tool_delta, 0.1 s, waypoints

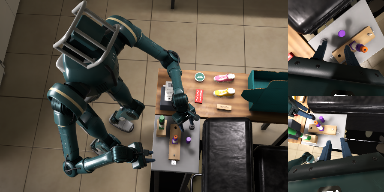R -13 1690 443, 64 76 14, 23 -1 -97, 26. L 168 1787 625, 20 94 -28, -81 0 -59, 50. Base. Camera 2691, -3 91 41, 100 3 0

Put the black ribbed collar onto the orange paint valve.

R500500499500500500500 L497481509513489441500 B500500500
